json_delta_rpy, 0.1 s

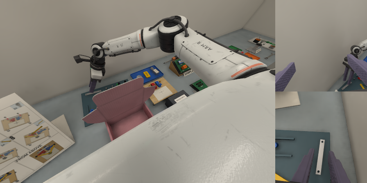R 580 33 59, 10 49 -87, 98 -21 0, 34. L 406 295 514, 77 -58 -28, -63 -77 -13, 128. Base. Head -30 54. Camera 133 -37 509, 50 -30 -81, -51 -86 0

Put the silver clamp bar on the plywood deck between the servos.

{"right": {"position": {"x": 0.9, "y": 2.9, "z": -9.2}}}
